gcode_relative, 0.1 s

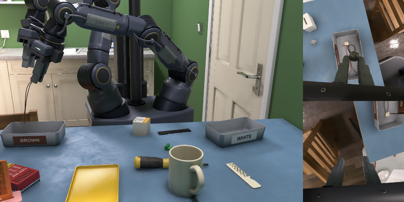R 117 -444 1125, 6 -25 -97, 91 -38 16, 32. L 286 -408 1107, -16 -40 -90, -87 49 -6, 15. Base. Camera 1216 -346 1304, -90 31 -30, 32 95 0

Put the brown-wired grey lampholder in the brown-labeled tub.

T1 G91 G1 X-6.3 Y-3.2 Z-0.2 A-1.4 B0.2 C-0.2 S32.1
T2 G91 G1 X-0.2 Y0.0 Z-0.3 A0.0 B0.0 C0.0 S0.1
